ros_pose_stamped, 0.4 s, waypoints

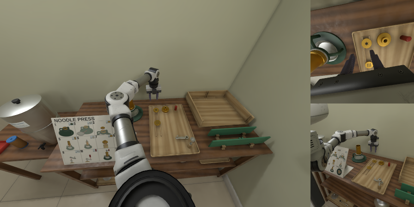R 898 -38 153, 0 1 -100, 8 -100 -1, 45. Base. Camera 253 -6 704, 73 -5 -69, -7 -100 0
pose: {position: {x: 0.8977, y: -0.0379, z: 0.1530}, orientation: {x: -0.999, y: -0.042, z: -0.002, w: 0.005}}
gripper: {position: 0.0448}
base: {forward: 0.0000, left: 0.0000, turn_left: 0.000}

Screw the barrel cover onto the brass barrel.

pose: {position: {x: 0.8987, y: -0.1453, z: 0.0758}, orientation: {x: -0.966, y: -0.260, z: -0.002, w: 0.002}}
base: {forward: -0.0001, left: -0.0002, turn_left: 0.000}
